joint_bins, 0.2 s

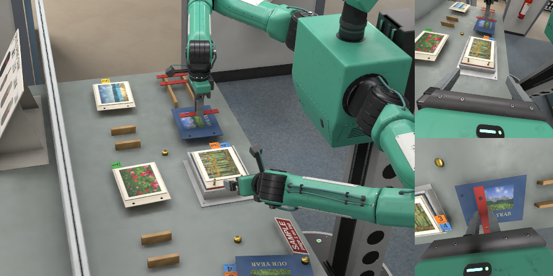R joints 98 55 -101 130 -89 83 75, 432 -216 87, 0 1 -100, -2 -100 -1, 20. L joints 107 80 -121 127 139 -44 106, 416 215 125, -1 -84 -54, -100 1 0, 110. Torso joints 628. Base. Camera 924 1451 1170, -25 -79 -57, -96 28 3

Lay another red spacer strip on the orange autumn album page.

125 97 132 122 128 128 153 0 128 128 128 128 128 128 128 255 129 128 128 128
